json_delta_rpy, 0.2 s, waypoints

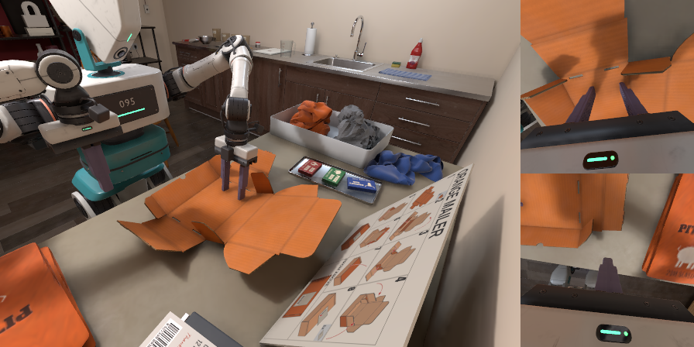R 343 -195 137, 0 -2 -100, -4 -100 2, 0. L 494 86 16, 0 -13 -99, 100 -4 0, 58. Base. Camera 904 -347 495, -48 67 -57, 81 59 2

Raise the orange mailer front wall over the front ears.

{"right": {"position": {"x": 16.1, "y": 8.8, "z": -11.0}, "rotation": {"roll": 2.2, "pitch": 0.1, "yaw": 0.5}}, "left": {"position": {"x": -7.5, "y": -2.1, "z": -7.0}, "rotation": {"roll": -0.5, "pitch": 0.2, "yaw": -0.5}}}
